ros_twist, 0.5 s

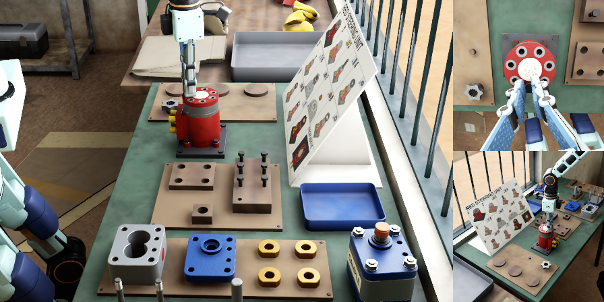R 462 59 968, -1 0 -100, 3 -100 0, 12. Base. Camera 314 -1095 1527, 16 83 -53, 98 -21 -2

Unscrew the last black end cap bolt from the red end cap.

twist: {linear: {x: -0.007, y: 0.009, z: 0.001}, angular: {x: 0.00, y: -0.01, z: 1.93}}
gripper: {position: 0.008}
cmd_vel: {linear: {x: 0.000, y: 0.000}, angular: {z: 0.000}}
